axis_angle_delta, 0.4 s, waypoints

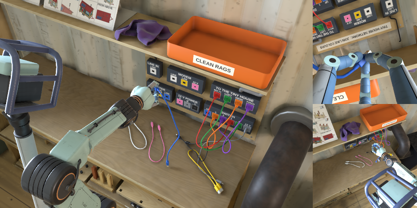R 442 38 463, 94 8 -33, 19 68 71, 8, tips 0 -13 146, 8 5 145, -11 7 146. Base. Camera -358 -457 1298, 61 37 -70, 52 -86 0

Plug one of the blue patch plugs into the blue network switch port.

position: 0.4 -3.7 -2.2; rotation: -0.29 -0.50 -0.82 9.9; gripper: 0.0; thumb: 0.0 0.9 -0.4; index: -0.7 -0.4 -0.5; middle: 1.1 -0.8 -0.7
